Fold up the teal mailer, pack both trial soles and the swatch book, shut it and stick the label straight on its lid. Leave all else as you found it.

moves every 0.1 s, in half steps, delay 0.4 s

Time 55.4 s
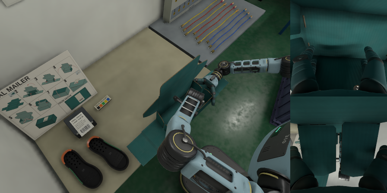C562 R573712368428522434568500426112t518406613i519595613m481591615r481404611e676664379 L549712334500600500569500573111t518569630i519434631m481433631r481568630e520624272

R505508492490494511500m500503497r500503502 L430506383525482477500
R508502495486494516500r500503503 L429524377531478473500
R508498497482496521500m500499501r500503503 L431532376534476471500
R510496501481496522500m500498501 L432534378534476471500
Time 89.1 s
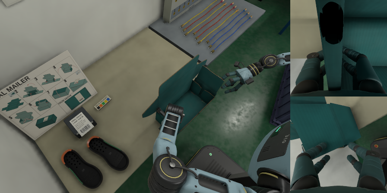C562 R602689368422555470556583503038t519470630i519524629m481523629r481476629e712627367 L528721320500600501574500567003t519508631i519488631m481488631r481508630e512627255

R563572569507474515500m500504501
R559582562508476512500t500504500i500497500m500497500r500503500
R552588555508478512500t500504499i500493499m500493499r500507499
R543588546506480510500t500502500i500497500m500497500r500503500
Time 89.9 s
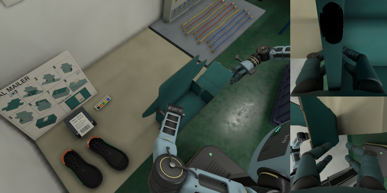C562 R623709391424543451536590524031t519476631i519523631m481523630r481477630e706640372 L528721320499600500574500567003t519508631i519488631m481488631r481508630e512627255

R477506531
R468502539e460522519
R470500538
R474500533i500501500
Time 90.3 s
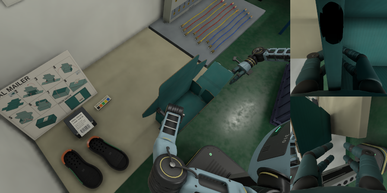C562 R625717396426542447531591528023t519480630i519519630m481519630r481481630e700648375 L528721320499600500574500567003t519508631i519488631m481488631r481508630e512627255

hold
R491498508
R496498500
hold
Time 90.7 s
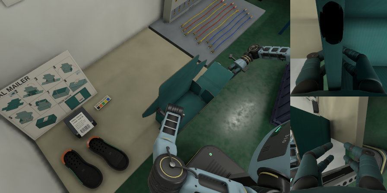C562 R621717403426542447531591528025t519479631i519520631m481521631r481479631e694651378 L528721320499600500574500567003t519508631i519488631m481488631r481508630e512627255

hold
hold
R490488492t500488500i500512500m500513500r500488500
R480474484502500499500t500483500i500517500m500517500r500483500
R468444473507500493500
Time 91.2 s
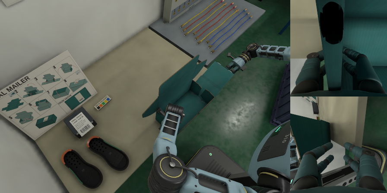C562 R620717404426542447531591528026t519479631i519521631m481521631r481479631e693652378 L528721320499600500574500568003t519508631i519488631m481488631r481508630e512627255

R460418464511500488500
R451402453515500483500
R443402448517500482500i500502500m500502500
R436408441519498481500
R430418435519498481500
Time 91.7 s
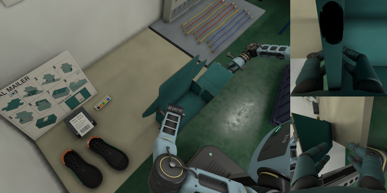C562 R616712401427544448533589530056t519463631i519535631m481535631r481465631e697647377 L528721320499600500574500568003t519508631i519488631m481488631r481508630e512627255

R424428430519500481500
R419438426518500479500
R415450422518500479500r500499500
R413466420518500479500
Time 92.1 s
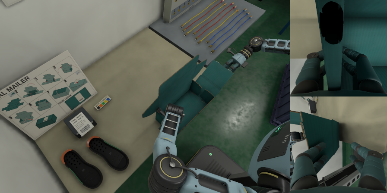C562 R607697393433557453542582539059t519462631i519538631m481538631r481463631e702639375 L528721320500600500574500568003t519508631i519488631m481488631r481508630e512627255

R422490429r500498500
R436516441
R447536451501498497500
R453544456r500499501
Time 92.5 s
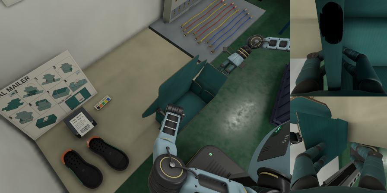C562 R596688383440568459551573546060t519462631i519538631m481538631r481463631e699639377 L528721320500600501574500567003t519508631i519488631m481488631r481508630e512627255

R458550460502498492500r500499501e449522516
R463552464506498487500e444516517
R471542473513498483500
R479526482516498480500r500502500
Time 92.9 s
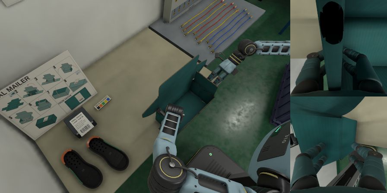C562 R585689372444574462555567550060t519462631i519538631m481538631r481462631e691643381 L528721320499600500574500567003t519508631i519488631m481488631r481508630e512627255

R488514489518500479500
R492508491519500478500r500502500
R492508491519500478500
R490506492519500481500
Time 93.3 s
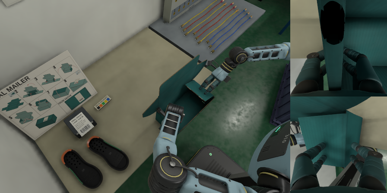C562 R578698366450579464559561553060t519462631i519538631m481538631r481460631e680646384 L528721320499600500574501567003t519508631i519488631m481488631r481508630e513627256

R491508494519500481500
R493506493517500482500
R494506494514500484500r500499500
R494504494510500486500
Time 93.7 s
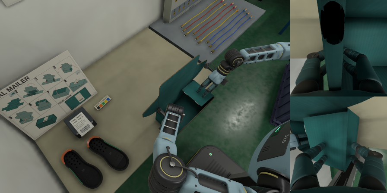C562 R577700365461588472565548559060t519462631i519538631m481538631r481462631e674646386 L528721320499600500574501567003t519508631i519488631m481488631r481508630e513627256

Rr500498500
R498502497r500497500
hold
hold
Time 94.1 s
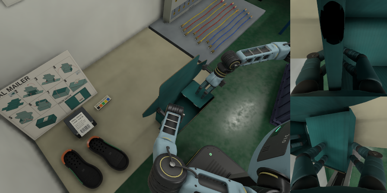C562 R576701365469593480569536563060t519462631i519538631m481538631r481464631e668645387 L528721320499600500574501567003t519508631i519488631m481488631r481508630e513627256

R498506494508500490500r500497500
R497510492516500480500r500497500
R495512492523500473500r500497500
R496512493526500469500r500497500 Lt500487494
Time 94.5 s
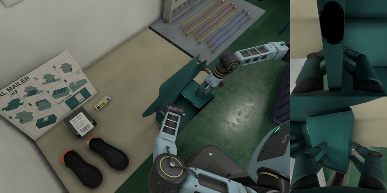C562 R576701365472594481570533563060t519462631i519538631m481538631r481463631e667645387 L528721320499600500574501567003t519508631i519488631m481488631r481508630e513627256

R494514494527500468500
R494516494526500469500
R495532496517500478500
R498546497
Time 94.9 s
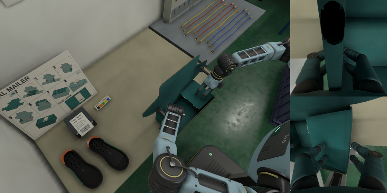C562 R576703364482598489573521566060t519462631i519538631m481538631r481462631e659644387 L528721320499600500574501567003t519508631i519488631m481488631r481508630e513627256

R502558499500500493500
R503560501
R503550501498500497500
R500538500r500501500
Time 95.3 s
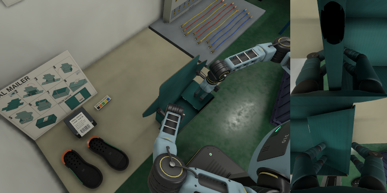C562 R576706364497600501574501567060t519462631i519538631m481538631r481461631e650645386 L528721320499600500574501567003t519508631i519488631m481488631r481508630e513627256

R500522500r500502500
R500512500
hold
Ri500495500r500505500
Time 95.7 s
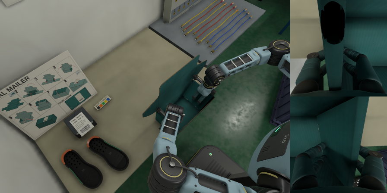C562 R576714364499600501574500567060t519462631i519538631m481538631r481460631e649648385 L528721320499600500574501567003t519508631i519488631m481488631r481508630e513627256

hold
Ri500495500r500500501
R499500498t500506499i500493499m500492499r500508499
Ri500493499m500490499r500510499
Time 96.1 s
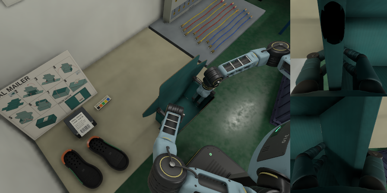C562 R576717364500600500574500567060t519462631i519538631m481538631r481461631e649649385 L528721320499600500574501567003t519508631i519488631m481488631r481508630e513627256

Rt500507500i500493499m500490499
Rt500505500i500492499r500509499
R499500498t500504500i500492499m500493499r500508499
R500500500t500504500i500491499m500492499r500508499
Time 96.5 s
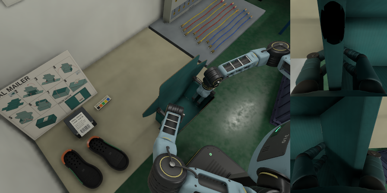C562 R576717364500600500574500567054t519462631i519533631m481537631r481463631e649649385 L528721320499600500574501567003t519508631i519488631m481488631r481508630e513627256

R503500501t500504499i500490498m500491498r500508498
R504500502t500504499i500490498m500491499r500509498
R505502504t500504499i500489497m500491498r500509498
R506502506t500510498i500484496m500485497r500515497
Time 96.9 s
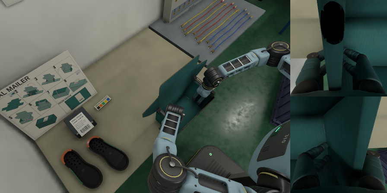C562 R577717364500600500574500567045t519469631i519530631m481530630r481470631e649649385 L528721320499600500574501567003t519508631i519488631m481488631r481508630e513627256

R506502506t500510498i500483496m500484496r500516496
R506500506t500510498i500483496m500484496r500516496
R506500506t500508498i500484495m500485495r500515495
R508500505t500508498i500484494m500485495r500516494
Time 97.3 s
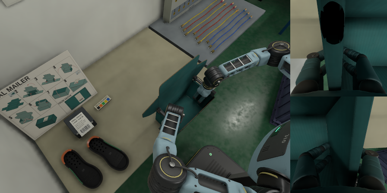C562 R578718365500600501574500567034t519474630i519524630m481525629r481475630e650649385 L528721320499600500574500567003t519508631i519488631m481488631r481508630e512627255

R509502506t500509497i500484494m500485495r500518493
R510502508t500510497i500484494m500485495r500520493
R510502508t500511497i500484494r500521492
R509502506t500512496i500484493m500486494r500522491
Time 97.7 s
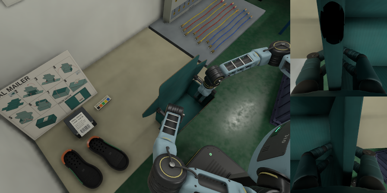C562 R579718366500600500574500567024t519479629i519519629m481519629r481479630e651649385 L528721320499600500574500568003t519508631i519488631m481488631r481508630e512627255

Rt500512496m500486494r500523490
Rt500512496i500485493m500486494
Ri500485493m500486494r500521491
Ri500485493m500486494
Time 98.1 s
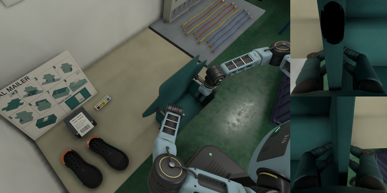C562 R579718367499600500574501567018t519480629i519514628m481514628r481481629e653649386 L528721320499600500574500568003t519508631i519488631m481488631r481508630e513627256

Ri500486493m500487493r500516492
Rt500506497i500485492m500487493r500517491
R499502498t500507497m500486493r500518491
R499508498t500508497i500484491m500485492r500519490
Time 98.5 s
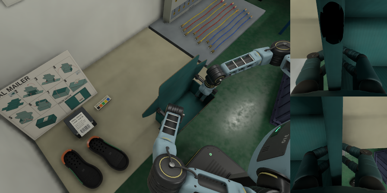C562 R580718368500600500574500567005t519488626i519509626m481509627r481489627e653649386 L528721320499600500574500567003t519508631i519488631m481488631r481508630e512627255

R500510500501498497500t500504498i500492496m500492496r500510495
R503510501502498496500t500499500i500499500m500500499r500499500
R504508502506498491500t500497500i500502500m500502500r500498500
R508508505510500489500t500496500i500504500m500504500r500496500
R508508505511500488500t500491502i500512502m500512502r500491501
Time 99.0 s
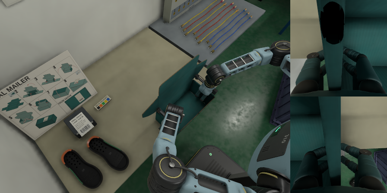C562 R580719368500600500574500567004t519488626i519509626m481509626r481489627e653649386 L528721320499600500574500568003t519508631i519488631m481488631r481508630e512627255

R509508506511500488500t500487504i500515504m500514504r500488503
Rt500485505i500513504m500513504r500486504
R502508503506500494500t500493503i500509503m500509503r500490503 Li500525486r500478487
R500512500r500496502
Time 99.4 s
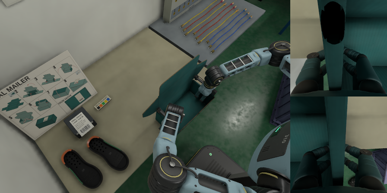C562 R581720368503600503574496567009t519485626i519510626m481511626r481485627e651649385 L528721320499600500574501568003t519508631i519488631m481488631r481508630e513627256

R500518500t500502500i500503501m500503501
R500522500i500502500r500501500
R502524499i500502500
R503524501m500501500
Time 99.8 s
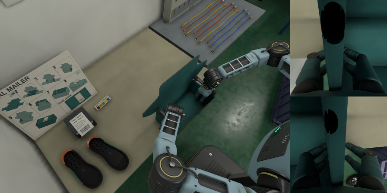C562 R582720369508599508573489567038t519470631i519524630m481524630r481472631e649649385 L528721320499600500574501568003t519508631i519488631m481488631r481508630e513627256

hold
hold
R499516498495500503500t500505500i500495500m500495500r500505500 L499504498
R497508495491500508500m500495500 L499500498t500488495i500523487m500521489r500480488
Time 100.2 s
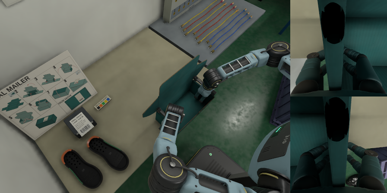C562 R582721369508599509573488567039t519472631i519527631m481527631r481472631e648649385 L528721320499600500574501568003t519508631i519488631m481488631r481508630e513627256

R494500494489500512500t500505500i500495500m500495500r500505500 L499496498t500489495i500522488m500520490r500481489
R493492493487500513500t500505500i500495500m500495500r500505500 L499492498
R496492493t500505500i500495500m500495500r500505500 Li500521489r500481490
R498494494494500506500t500505500i500495500m500495500r500505500 Lm500519491
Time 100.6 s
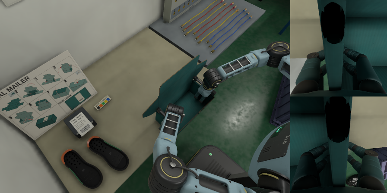C562 R581721369507600507574490567036t519474631i519526631m481526631r481474631e649649385 L528721320499600500574501568003t519508631i519488631m481488631r481508630e513627256

R502496496t500505500i500495500m500495500r500505500 L503494498
Rt500505500i500495500m500495500r500505500
Rt500505500i500495500m500495500r500505500 Lt500490496r500482490
Rt500505500i500495500m500495500r500505500
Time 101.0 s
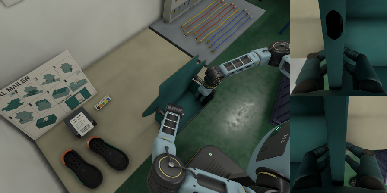C562 R580720368501600501574499567022t519481631i519520631m481519631r481480631e652649385 L527720320499600499574501568003t519508631i519488631m481488631r481508630e512627255

R498500504t500505500i500495500m500495500r500505500 L498498504
R494498509t500501500i500495500m500495500r500505500 L495496508
R486494519500498500500i500495500m500495500r500505500 L490492514502498499500
R481492526500496500500t500502499i500499499m500499499r500501499 L486490519
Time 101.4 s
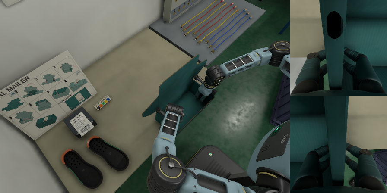C562 R580720368500600500574500567011t519487631i519514631m481514631r481486631e653649385 L527720320500600499574501568003t519508631i519488631m481488631r481508630e512627255

R477490531t500508497i500493497m500493497r500508497 L483490522502496499500
R477492531500496500500t500513495i500486493m500486493r500515493 L485490524503496498500
R481492526t500515494i500481491m500481491r500520490 L487490520503496498500
R487494520t500513494 L491492515
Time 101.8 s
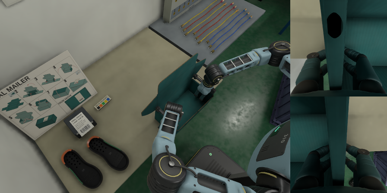C562 R578719370500600500573500568007t519488632i519511631m481511632r481488632e652649385 L526719322499600499573501568003t519508631i519488631m481488631r481508630e513627257

R493496512501498502500m500482491r500518491
hold
hold
hold
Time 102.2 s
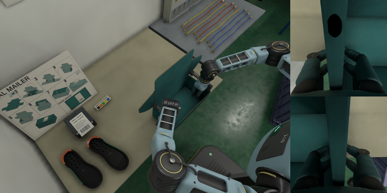C562 R574718375500600500572500569004t519490631i519510631m481510631r481490631e649648385 L523718326500600499572501570003t519508631i519488631m481488631r481508630e513627259

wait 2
B502500500
B509500500
B519500500
B529500500
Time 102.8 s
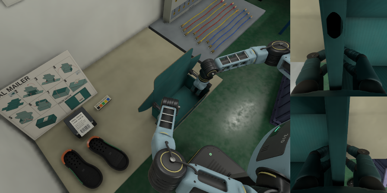C562 R574717376500600500571500570004t519490631i519510631m481510631r481490631e649648385 L523718326500600500572501570003t519508631i519488631m481488631r481508630e514627259

B537499500
B544499499
B549499499
B553500500
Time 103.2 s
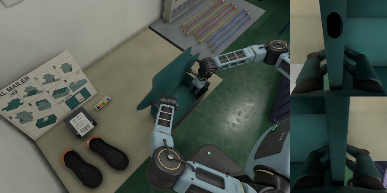C562 R569717380499600500571500570004t519490631i519510631m481510631r481490631e644648390 L519717331500600500571501570003t519508631i519488631m481488631r481508630e509628264

B555499500
B554499500
B552499499
B547500500
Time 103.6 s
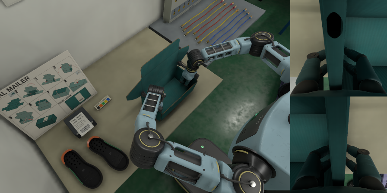C562 R556718395500600500572500570004t519490631i519510631m481510631r481490631e631648404 L505718346500600500572501570003t519508631i519488631m481488631r481508630e495627278

B541500500
B533500500
B525499499
B515499500
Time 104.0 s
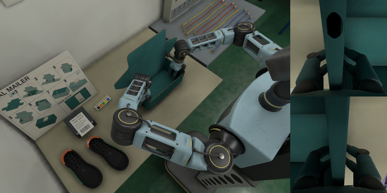C562 R541718411500600500572500570004t519490631i519510631m481510631r481490631e616648420 L490718362500600499572501570003t519508631i519488631m481488631r481508630e480627294

hold
hold
hold
hold
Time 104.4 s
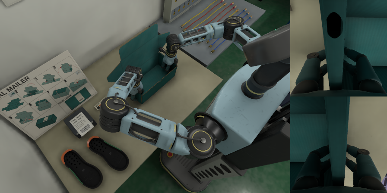C562 R533718419500600500572500570004t519490631i519510631m481510631r481490631e610648427 L483718369500600499572500570003t519508631i519488631m481488631r481508630e474627301

hold
hold
hold
hold
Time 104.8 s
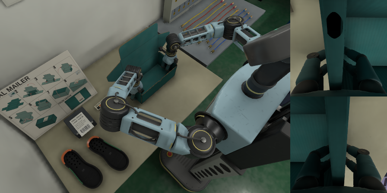C562 R534717418500600500572500570004t519490631i519510631m481510631r481490631e609648428 L483717369500600500572501570003t519508631i519488631m481488631r481508630e473627302

R503502498 L502500496500500500500
R502508499 L502506499
R502512499 L502510499
R500512500t500509496i500486493m500486493r500514493 L502512499t500492497i500516493m500514494r500487494
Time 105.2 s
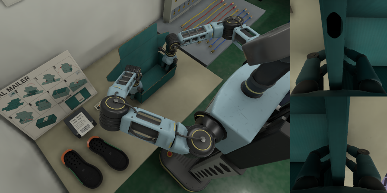C562 R533718419500600500572500570004t519490631i519510631m481510631r481490631e609648428 L483718369500600500572501570003t519508631i519488631m481488631r481508630e473627302

Rt500503499i500495498m500495498r500505498 Lt500497499i500505498m500505498r500495498
Rt500499500i500501500m500501500r500499500 Lt500501500i500499500m500499500r500501500
Rt500497500i500503500m500503500r500497500 Lt500503500i500497500m500497500r500503500
Rt500495500i500505500m500505500r500495500 Lt500505500i500496500m500495500r500505500
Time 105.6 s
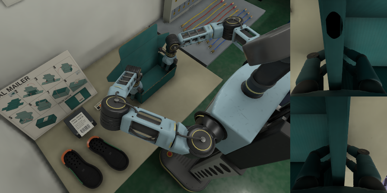C562 R533719419500600500572500570004t519490631i519510631m481510631r481490631e608649428 L483719370499600499572501570004t519508631i519488631m481488631r481508630e473628303

Rt500483500i500517500m500517500r500483500 Lt500519499i500483499m500483499r500518499
Rr500485500 Li500485500m500485500r500517500
Rt500489500i500512500m500512500 Lt500513499i500490500m500490500
Lt500504500
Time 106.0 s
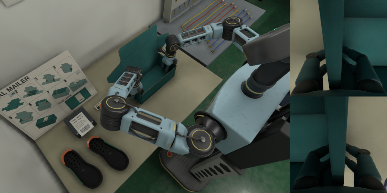C562 R533720419500600500572500570009t519487631i519512631m481512631r481487631e608649428 L483720369500600499572501570009t519511632i519485631m481485631r481511631e473628303

hold
R503496498 L501496497
R502482496 L501482497
R502462496 L502462496
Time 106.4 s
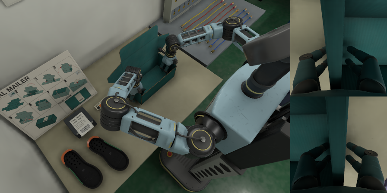C562 R533720419500600500572500570040t519472631i519528631m481528631r481472631e608649428 L483720369500600499572501570039t519528631i519472631m481472631r481527631e473628303

R504432495 L504432495
R506406494 L506406494
R507388493 L506386494
R508378495t500504500i500496500m500496500r500504500 L504380491t500506500i500494500m500494500r500506500
R518370505t500504499i500494499m500494499r500506499 L488384477t500518500i500482500m500482500r500518500
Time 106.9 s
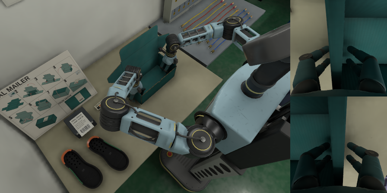C562 R533716419499600500572500570040t519472631i519528631m481528631r481472631e609647428 L483716369500600500572500570039t519528631i519472631m481472631r481528631e473626301

R530366521499502498500t500504500i500496500m500496500r500504500 L467398455t500523500i500476500m500477500r500523500e497460440
R546378535493508500500t500505499i500493499m500493499r500507499 L439430427r500519500e493476414
R554400544482518502500t500501500i500499500m500499500r500501500 L417462403500498500500e492496401
R551428543469532503500i500501500m500501500r500499500 L403490389500494500500e493514388
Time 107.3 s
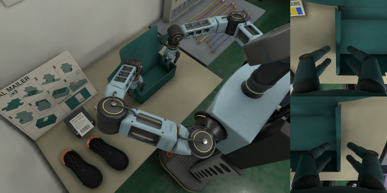C562 R534698418499600500572500570037t519473631i519527631m481527631r481473631e611640430 L483698368500600500572500570044t519531631i519470631m481470631r481530631e472618295

R544446539460544504500 L399502382498488501500
R534456535454552506500 L404510376497486499500
R526456533452554507500t500499500 L415516369497484499500
R513456532452556507500 L432524363498486501500
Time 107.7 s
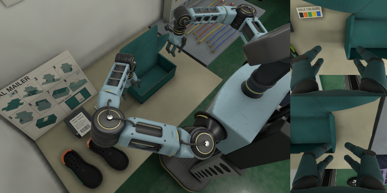C562 R541679424498600495576505565028t519478631i519522631m481522630r481478630e620634431 L473687357500600500571500570086t519551631i519449631m481449631r481551631e471616279

R502454529452556507500 L446530356498484501500
R487456525452556507500 L459536353498484501500
R476458522453554508500 L465540352498484501500
R467464519453554508500 L470540356498486501500
